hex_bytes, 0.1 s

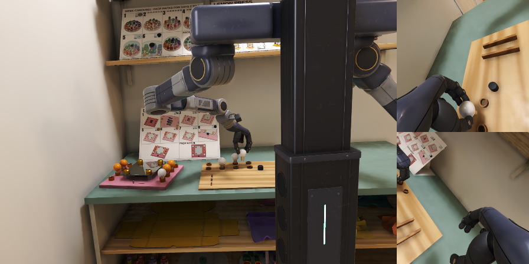R 531 206 1262, -5 99 13, -33 -14 93, 50, tips 15 14 124, 24 79 126, 6 79 125, -10 41 66, -22 39 60. L 175 371 1334, 0 100 1, -86 0 -52, 26, tips 15 -25 124, 23 -67 125, 6 -67 125, -10 -40 60, -21 -40 55. Base. Camera 460, -1 20 98, 100 6 0

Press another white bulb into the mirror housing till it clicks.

8008008008008008007AE8008008008008008008008008008008008008008008007128C37F1800800800E028008008008008008008008008008017FA7F07FF8017F3800800800
